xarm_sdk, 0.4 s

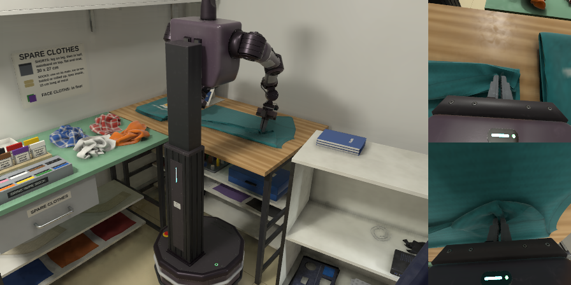R 464 -78 832, -37 -1 -93, 3 -100 0, 4. L 362 387 827, -64 -2 -77, -3 100 0, 5. Base. Camera -1201 -1048 1661, 70 56 -43, 63 -78 2
right.set_servo_cartesian([463.7, -78.5, 832.4, -179.9, 21.7, 1.7])
right.set_gripper_position(34)
left.set_servo_cartesian([361.7, 387.1, 827.4, 180.0, -39.9, -178.4])
left.set_gripper_position(35)
base.move(0.0, 0.0, 0.0)

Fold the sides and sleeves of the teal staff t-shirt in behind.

right.set_servo_cartesian([461.8, -78.6, 832.2, -179.9, 21.8, 1.7])
right.set_gripper_position(44)
left.set_servo_cartesian([361.4, 387.5, 827.0, 180.0, -39.8, -178.4])
left.set_gripper_position(47)
